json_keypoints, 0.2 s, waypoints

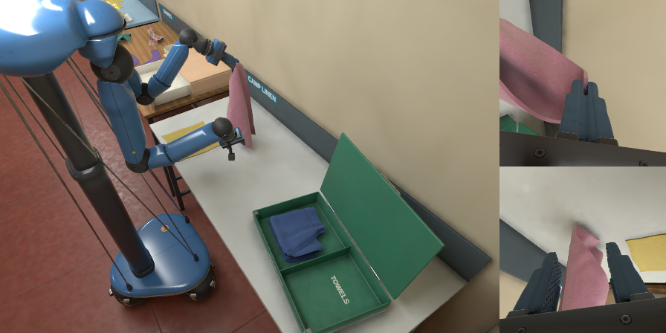R 445 -221 232, 43 38 -82, -88 39 -29, 50. L 604 11 464, 77 -30 -57, 57 -9 82, 3. Base. Camera -49 -1127 1111, 37 61 -70, 83 -56 -4
{"right": {"points": [393.2, -266.3, 330.2, 476.2, -234.8, 242.1, 414.5, -207.6, 221.8]}, "left": {"points": [512.2, 46.5, 532.7, 610.6, 9.6, 473.7, 597.6, 11.6, 455.2]}, "base": [0.0, 0.0, 0.000]}

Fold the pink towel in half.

{"right": {"points": [393.3, -271.0, 329.1, 476.1, -239.0, 241.1, 414.4, -211.8, 221.1]}, "left": {"points": [511.7, 40.9, 533.3, 609.5, 4.4, 473.1, 597.9, 6.3, 456.6]}, "base": [-0.8, -29.9, 0.000]}
